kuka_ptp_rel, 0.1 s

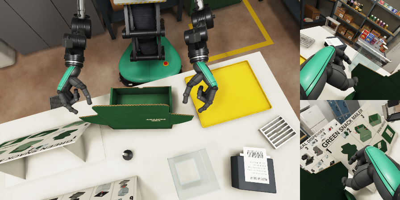R joints 45 14 -15 103 -2 -70 97, 695 -173 1055, 74 51 -44, 56 -83 0, 24, tips 15 20 125, 15 74 126, 6 44 74, -10 40 66, -22 39 60. L joints 46 17 -14 102 2 -68 96, 703 202 1059, 74 -50 -44, -56 -83 0, 24, tips 15 -20 124, 15 -75 125, 6 -43 74, -10 -40 66, -21 -40 59. Torso joints 218. Base. Camera 886 104 1635, -33 -7 -94, 1 100 -8

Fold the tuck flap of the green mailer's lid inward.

R: PTP_REL {A1 -0.78, A2 1.50, A3 -0.53, A4 2.53, A5 0.95, A6 0.52, A7 -2.30}
L: PTP_REL {A1 -2.52, A2 1.99, A3 0.42, A4 2.67, A5 2.30, A6 2.46, A7 -2.41}
L: SET_index({index_x -0.9, index_y 0.5, index_z 0.0})
